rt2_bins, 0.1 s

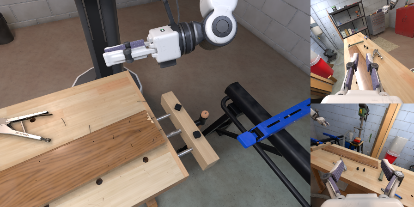R 603 -350 1149, 60 79 -7, 78 -57 25, 96. L 616 360 1135, 35 -92 -17, -90 -28 -34, 22. Camera 905 483 1388, -59 -6 -80, -16 99 5

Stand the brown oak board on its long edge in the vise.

0 128 128 128 128 128 128 0 126 127 123 139 124 121 254
